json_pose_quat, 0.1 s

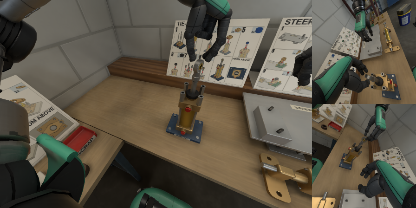R 441 -183 1121, 1 0 -100, 34 94 1, 26, tips 14 26 124, 24 67 125, 6 67 125, -10 40 66, -21 39 59. L 441 50 1151, 1 0 -100, -46 89 0, 20, tips 15 -29 124, 24 -64 126, 7 -64 125, -10 -40 62, -21 -40 56. Base. Head 24 36. Camera 153 36 1256, 63 33 -71, 40 -91 -7
{"right": {"position": [0.441, -0.183, 1.121], "rotation": [0.007, 0.170, 0.985, 0.001], "gripper": 0.026, "thumb": [0.014, 0.026, 0.124], "index": [0.024, 0.067, 0.125], "middle": [0.006, 0.067, 0.125], "ring": [-0.010, 0.040, 0.066], "little": [-0.021, 0.039, 0.059]}, "left": {"position": [0.441, 0.050, 1.151], "rotation": [0.004, -0.236, 0.972, -0.001], "gripper": 0.020, "thumb": [0.015, -0.029, 0.124], "index": [0.024, -0.064, 0.126], "middle": [0.007, -0.064, 0.125], "ring": [-0.010, -0.040, 0.062], "little": [-0.021, -0.040, 0.056]}, "base": [0.000, 0.000, 0.000], "head": [0.420, 0.630]}

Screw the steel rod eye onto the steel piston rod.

{"right": {"thumb": [0.015, 0.026, 0.124], "ring": [-0.010, 0.040, 0.065]}, "left": {"position": [0.441, 0.049, 1.152], "rotation": [0.005, -0.464, 0.886, -0.004], "index": [0.023, -0.065, 0.126], "ring": [-0.010, -0.040, 0.064], "little": [-0.021, -0.040, 0.058]}}
